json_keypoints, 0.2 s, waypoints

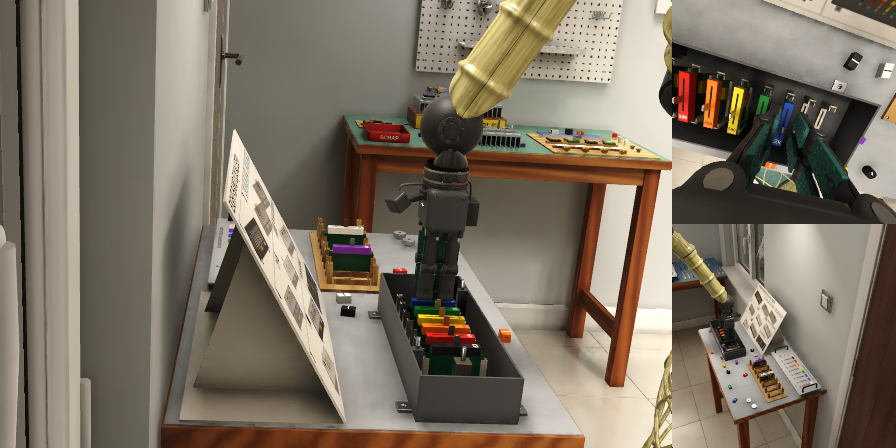R 592 -454 78, 1 0 -100, -81 -59 0, 20. Camera 1751 52 517, -83 -48 -28, -52 85 7
{"arm": {"points": [591.3, -453.3, 197.6, 608.1, -441.9, 77.7, 575.7, -465.3, 77.6]}}

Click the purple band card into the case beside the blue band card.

{"arm": {"points": [581.9, -466.8, 224.3, 599.7, -454.0, 104.2, 563.2, -480.4, 104.5]}}
